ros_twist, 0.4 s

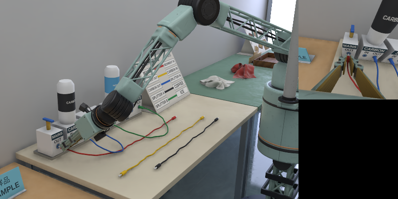R 661 883 71, 76 0 -65, 0 -100 0, 12. Camera -370 1886 748, 51 -80 -32, -84 -55 2

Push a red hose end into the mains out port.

twist: {linear: {x: 0.025, y: 0.001, z: 0.001}, angular: {x: 0.00, y: 0.00, z: 0.00}}
gripper: {position: 0.000}
